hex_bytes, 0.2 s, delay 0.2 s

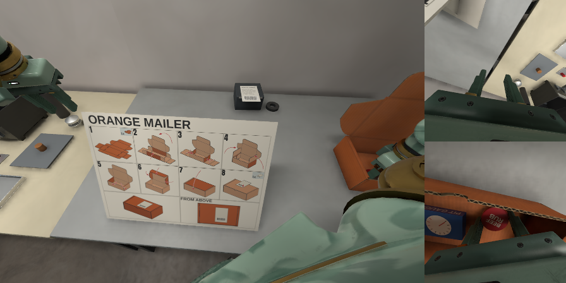R 518 483 249, 0 100 -1, -95 0 -30, 54. L -383 268 331, -4 97 25, -99 1 -17, 40. Base. Camera 501, 0 77 63, 100 0 0

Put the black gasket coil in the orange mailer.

80880375980080080066C800800800800800800A2C800800800
